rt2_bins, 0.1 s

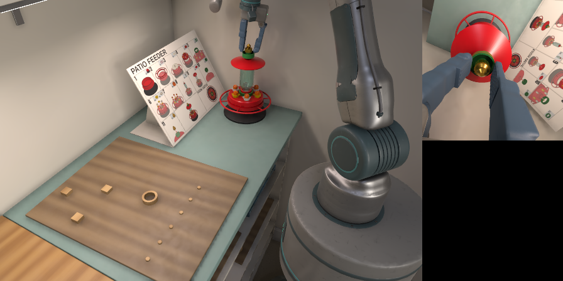R 494 -367 269, 9 2 -100, 97 21 9, 34. Base. Camera 64 644 694, 39 -69 -61, -88 -48 -1

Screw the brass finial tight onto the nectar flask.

0 127 129 128 128 127 142 158 128 128 128
